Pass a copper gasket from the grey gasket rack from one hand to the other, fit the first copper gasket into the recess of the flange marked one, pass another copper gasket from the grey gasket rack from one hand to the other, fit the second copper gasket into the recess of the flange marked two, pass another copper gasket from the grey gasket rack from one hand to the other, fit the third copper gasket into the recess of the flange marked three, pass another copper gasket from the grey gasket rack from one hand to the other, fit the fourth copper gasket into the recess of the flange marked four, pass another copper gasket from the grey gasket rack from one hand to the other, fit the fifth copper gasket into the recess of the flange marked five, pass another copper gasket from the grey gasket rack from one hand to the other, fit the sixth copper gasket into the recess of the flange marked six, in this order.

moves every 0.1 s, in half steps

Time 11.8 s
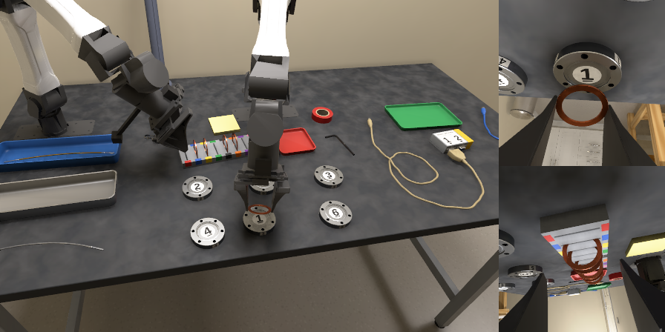C542 R465628412566571523469497595072 L510633360500586449600497494048

hold
hold
hold
R514510497499502498494 L498524501502496499500
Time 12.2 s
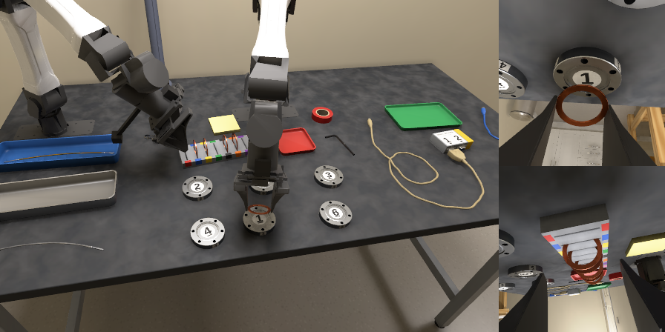C542 R465628412566571523469497595072 L510634361500587450600497494048

R519524501500504500500 L502532499502490499500
R533540507499504498500 L502538499500488500500
R543552513 L502542499500488500500
R543550513497504499500 L499542503
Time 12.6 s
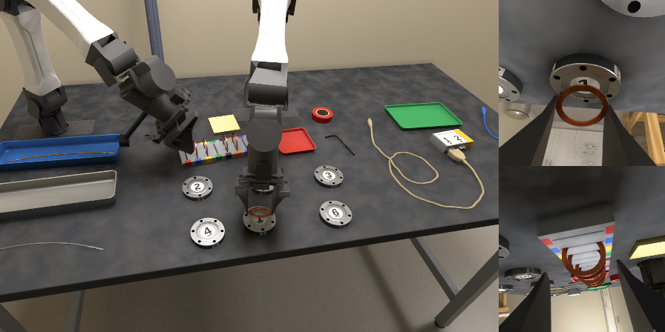C542 R469631413567571523469498595066 L510637361502586450600497498048

R537540510 L500540504504494500500
R529526503499504498500 L500536516509496500500
R524514498 L498534526513496500500
R517512498499502498500 L498530530515498499500
